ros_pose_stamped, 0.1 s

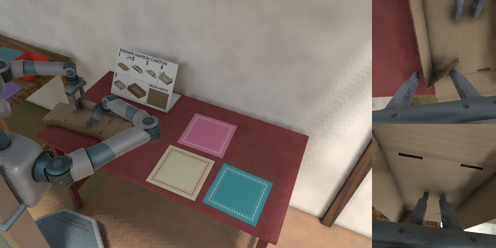R 578 -11 820, 0 64 -76, -100 -1 0, 28. L 670 119 834, 0 0 -100, -100 1 0, 76. Base. Camera -519 -985 2158, 67 23 -70, 34 -94 2
right_pose: {position: {x: 0.5780, y: -0.0112, z: 0.8195}, orientation: {x: -0.667, y: 0.662, z: 0.242, w: 0.243}}
right_gripper: {position: 0.0283}
left_pose: {position: {x: 0.6696, y: 0.1186, z: 0.8339}, orientation: {x: 0.703, y: -0.711, z: 0.001, w: 0.001}}
left_gripper: {position: 0.0765}
base: {forward: 0.0000, left: 0.0000, turn_left: 0.000}

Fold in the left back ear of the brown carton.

right_pose: {position: {x: 0.5773, y: -0.0140, z: 0.8102}, orientation: {x: -0.669, y: 0.664, z: 0.237, w: 0.234}}
left_pose: {position: {x: 0.6698, y: 0.1171, z: 0.8345}, orientation: {x: 0.703, y: -0.711, z: 0.001, w: 0.001}}
base: {forward: 0.0001, left: 0.0002, turn_left: 0.000}
